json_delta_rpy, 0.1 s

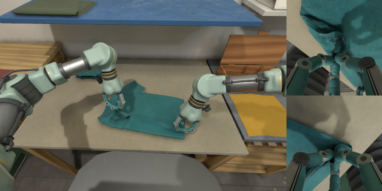R 402 -153 31, -23 21 -95, -96 13 25, 0, tips 0 -10 144, 4 4 141, -6 5 142. L 466 137 92, -28 -14 -95, 96 -13 -26, 0, tips 0 10 144, 5 -5 142, -5 -1 141. Base. Head 3 49. Camera 105 4 593, 66 3 -75, 5 -100 0

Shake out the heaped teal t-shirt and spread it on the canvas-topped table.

{"right": {"grip": 0.09}, "left": {"position": {"x": 1.7, "y": 0.0, "z": -4.4}, "grip": 0.10}}
